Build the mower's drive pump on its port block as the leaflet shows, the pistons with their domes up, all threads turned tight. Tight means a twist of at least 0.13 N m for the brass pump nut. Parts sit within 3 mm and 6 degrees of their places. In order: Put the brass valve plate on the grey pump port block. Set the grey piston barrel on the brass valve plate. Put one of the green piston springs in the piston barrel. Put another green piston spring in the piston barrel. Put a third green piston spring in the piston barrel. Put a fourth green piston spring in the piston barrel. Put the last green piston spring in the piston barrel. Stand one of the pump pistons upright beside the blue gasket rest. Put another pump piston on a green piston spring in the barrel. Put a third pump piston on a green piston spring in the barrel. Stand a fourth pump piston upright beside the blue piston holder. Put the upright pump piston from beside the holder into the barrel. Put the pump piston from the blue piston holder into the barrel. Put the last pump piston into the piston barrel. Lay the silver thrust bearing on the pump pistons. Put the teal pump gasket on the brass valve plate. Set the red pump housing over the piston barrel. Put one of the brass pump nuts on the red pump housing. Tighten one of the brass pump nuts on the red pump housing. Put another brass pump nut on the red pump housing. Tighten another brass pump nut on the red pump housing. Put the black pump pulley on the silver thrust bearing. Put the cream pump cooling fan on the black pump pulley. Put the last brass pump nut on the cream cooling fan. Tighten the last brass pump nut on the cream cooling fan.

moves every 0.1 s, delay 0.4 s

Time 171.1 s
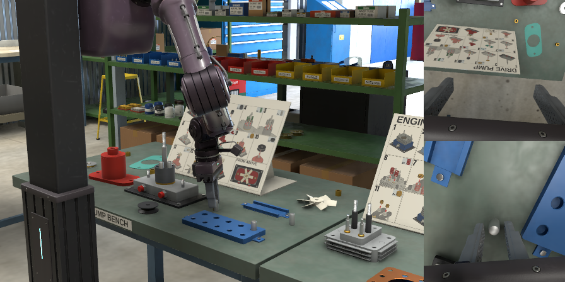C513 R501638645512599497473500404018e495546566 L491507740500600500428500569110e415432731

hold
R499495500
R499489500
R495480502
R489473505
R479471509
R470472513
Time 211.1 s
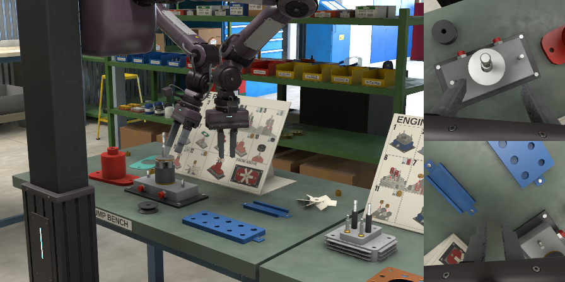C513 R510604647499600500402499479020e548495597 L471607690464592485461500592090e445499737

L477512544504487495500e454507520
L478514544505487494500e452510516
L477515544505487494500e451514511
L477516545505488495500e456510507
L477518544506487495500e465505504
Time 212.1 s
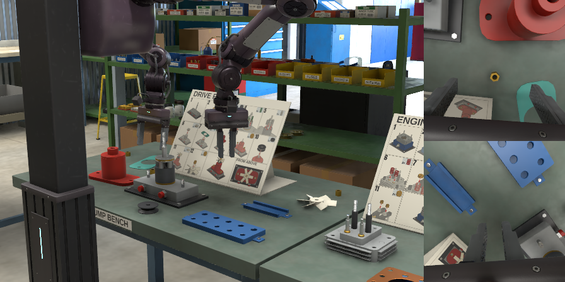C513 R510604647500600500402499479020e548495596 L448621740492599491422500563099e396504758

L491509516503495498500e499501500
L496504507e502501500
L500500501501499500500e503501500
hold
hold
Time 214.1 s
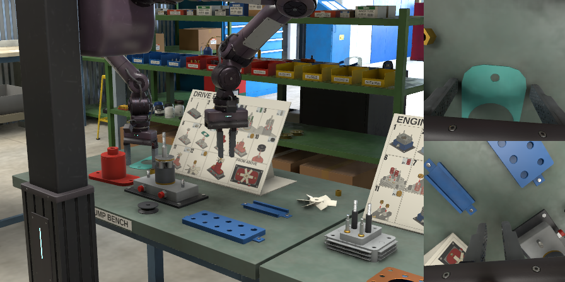C513 R510604647500600500402500479020e548495596 L439642760500600500411500545099e393513755

hold
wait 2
L497497500
L496491499500502500500
L493479496500507500500
L487468492500512500500
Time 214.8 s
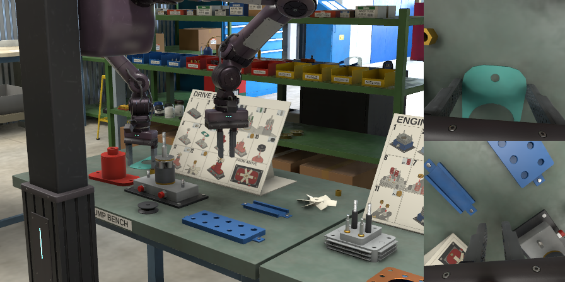C513 R510604647500600500402499479020e548495596 L440642759500600500411500545088e393513755

L484461487500518500500
L484457482500522500500
L488456477500524500500
L493457473500525500500
L499457471500525500500e490481499
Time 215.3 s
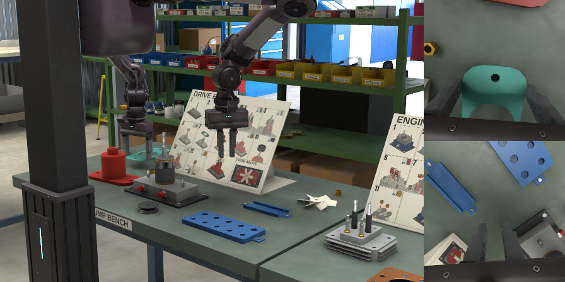C513 R510604647500600500402499479020e548495596 L435629756500600500420500560088e384505757

L503459469500524501500e497481502
L506461467500525501500
L508462465500525501500
L512464463499525500500
L514466462499525500500
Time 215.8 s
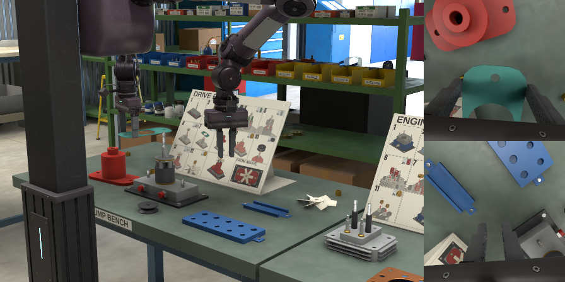C513 R510604647500600500402500479020e548495596 L432606742501600500456500590088e373492757

L516469461500524500500e536488507
L518473460500524500500e544486505
L520477458500525500500
L521482457500525500500
L522492456500524500500
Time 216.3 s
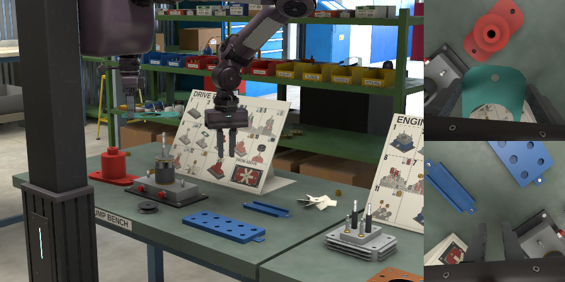C513 R510604647500600500402500479020e548495596 L439586722501600500502500600088e383486759

L521503457499524500500
L518516464499524500500e551512486
L513525472500522500500e541516486
L507523482500516499500e525514489
L502516491500509499500
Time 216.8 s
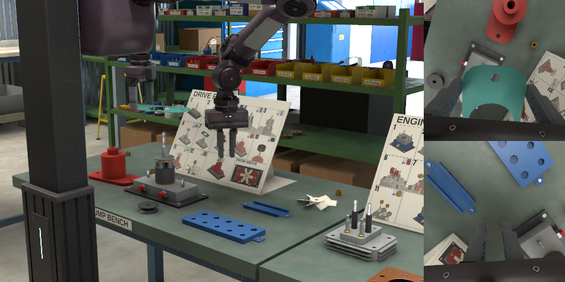C513 R510604647499600500402499479020e548495596 L450580699500600500548500588088e414484757

L499509497499504499500
hold
hold
hold
L499502499
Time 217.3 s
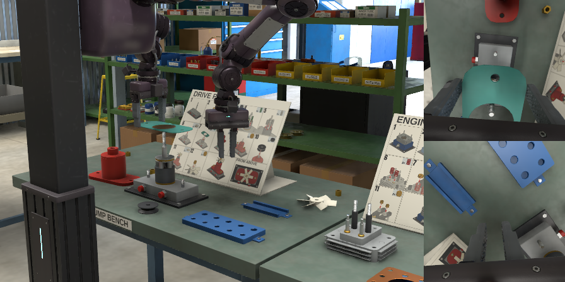C513 R510604647499600500402499479020e548495596 L454590690500600500569500572088e427491751

L499506500500501500500
L499515501
L499523501
L499531500
L499535500
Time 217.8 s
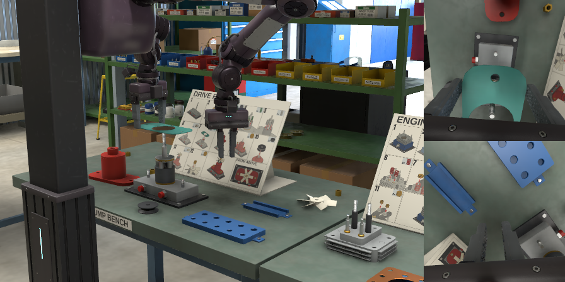C513 R510604647499600500402499479020e548495596 L454592690500600499569501572088e427492751

L499537499e503521494
L499536499e503520493
L499535500e501519494
L498532500e500518494
L498525500e495519496
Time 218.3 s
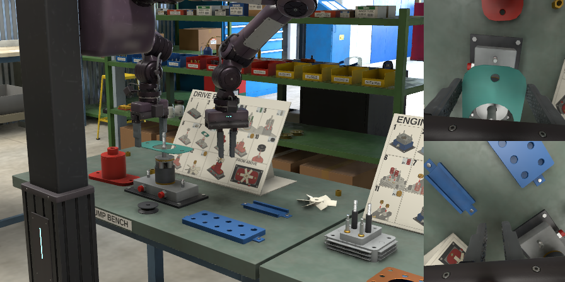C513 R510604647500600500402499479020e548495596 L455609690500600499569501572088e428502749

L498519500e490520498
L499515500e492516498
L499513500
L499512500
L499511499
